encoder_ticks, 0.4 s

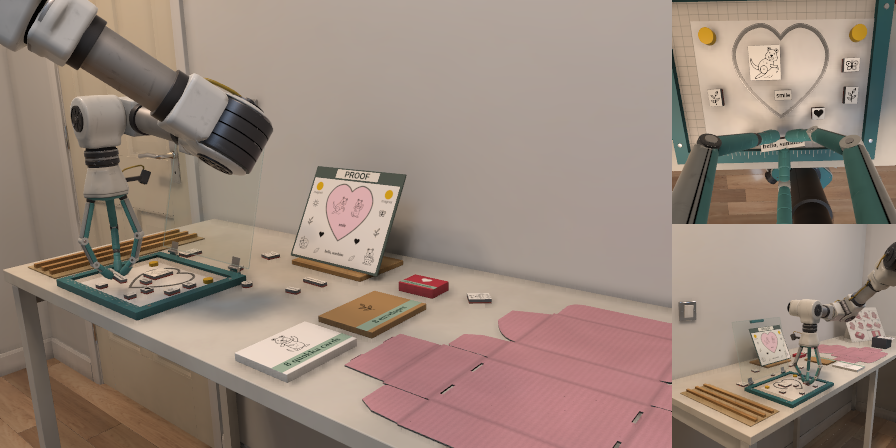R joints 13 54 -28 118 -127 97 28, 356 -258 51, 0 -1 -100, -98 -18 1, 13, tips 0 -13 199, 9 3 198, -14 8 200. Torso joints 498. Base. Camera -802 -563 394, 97 -10 -23, -11 -99 -4
2199,2661,1731,3385,607,3155,2367,13,0,-13,199,9,3,198,-14,8,200,498,0,0,2048

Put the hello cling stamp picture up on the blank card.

2194,2659,1725,3379,599,3141,2353,0,0,-9,198,5,5,197,-7,2,197,498,0,0,2048
